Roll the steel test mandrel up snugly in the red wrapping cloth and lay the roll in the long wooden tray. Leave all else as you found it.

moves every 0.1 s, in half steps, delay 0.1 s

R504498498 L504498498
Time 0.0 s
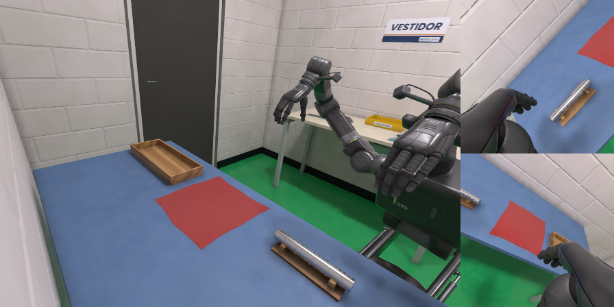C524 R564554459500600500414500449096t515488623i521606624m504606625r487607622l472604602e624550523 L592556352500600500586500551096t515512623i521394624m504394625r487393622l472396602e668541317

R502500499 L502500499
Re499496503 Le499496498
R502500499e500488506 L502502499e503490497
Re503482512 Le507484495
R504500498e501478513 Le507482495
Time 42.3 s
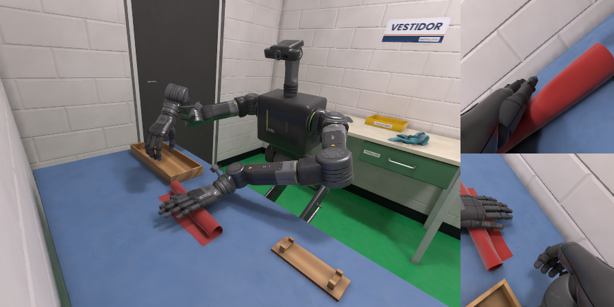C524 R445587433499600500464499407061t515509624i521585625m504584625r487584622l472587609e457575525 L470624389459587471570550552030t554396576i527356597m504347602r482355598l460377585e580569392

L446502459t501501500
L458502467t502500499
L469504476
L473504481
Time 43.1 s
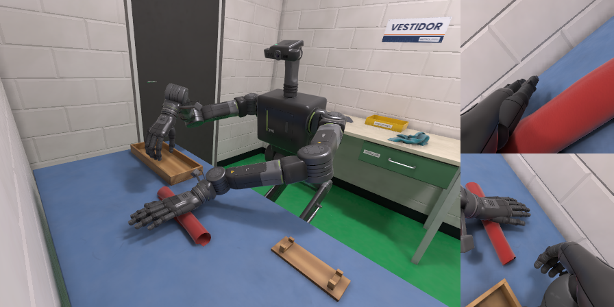C524 R445587433499600500464499407061t515509624i521585625m504584625r487584622l472587609e457575525 L456623378460587471570549552030t557397575i527356597m504347602r482355598l460377585e568570397

L503474503
L507446506498500501500t499499500e506466493
L513416510e513446488
L519396514e521434487
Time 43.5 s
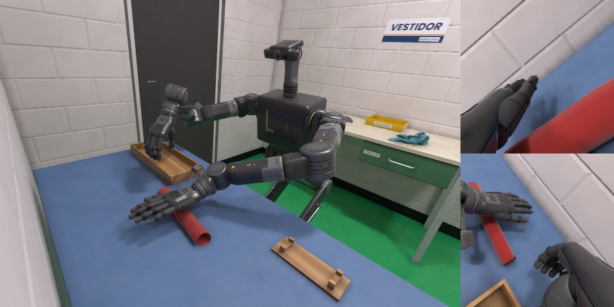C524 R445587433499600500464500407061t515509624i521585625m504584625r487584622l472587609e457575525 L456617379460587471570550551030t556396574i527356597m504347602r482355598l460377585e569567396

L521388515e523434488
L522384517e525430492
L517410515
L509450507
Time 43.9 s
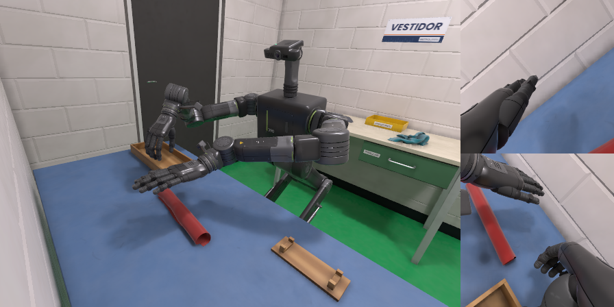C524 R445587433499600500464500407061t515509624i521585625m504584625r487584622l472587609e457575525 L460595382459586470570550551029t556396574i527356597m504347602r482355598l460377585e574554394

L503488503
hold
hold
hold
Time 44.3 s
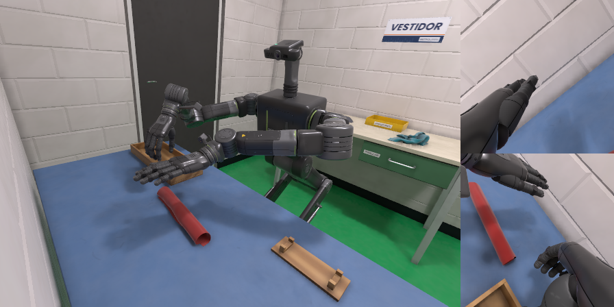C524 R445587433499600500464500407061t515509624i521585625m504584625r487584622l472587609e457575525 L461592382460587470570550551029t556396574i527356597m504347602r482355598l460377585e575550394

Lt510508504i499505505m500502502
Lt522532520i498512512m500513511r501506506l501501502
Lt514562538i496526521m500526519r502513512l503504506
Lt481585545i496527520m500532517r504528520l507511512
Lt446582531m500528512r504524515l509512512
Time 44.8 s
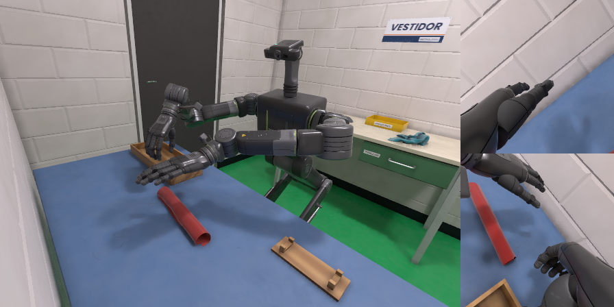C524 R445586433499600500464499407061t515509624i521585625m504584625r487584622l472587609e457575525 L461592382460587470570550551045t576425593i524369610m504360613r483361604l461378587e575550394

Lt450557513i498513507m500518506r503519509l508513511
Lt466530499i499508503m500512502r501513505l505508506
Lt487513497m500507501
R505500496t500498500i500502500m500503500r500503500l500503500 L504498498502502499500t492499500i500504501m500507500r500507502l501503502
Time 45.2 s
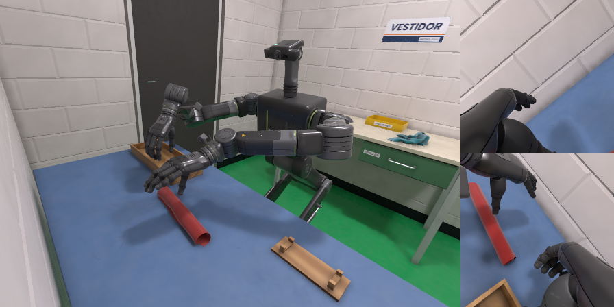C524 R445586433499600500464499407061t515509624i521585625m504584625r487584622l472587609e457575525 L461592382460587470570550551096t523507625i521393624m504390625r487389620l471394601e575550394

R516510470498508496500t500492500i500508500m500508500r500509500l501504499 L518504491509508490500t496493500i500505500m500510500r500510500l501506504
R529522438496514495500m500508500l501504499 L533510480516514481500t497493501i500509500m500512500r500512500l501509505
R536528420494518496500l500504498 L543512474522520476500t499495500m500505500r500510500l501508504
R537528418492520497500 L544514475524520475500t500495500m500505500
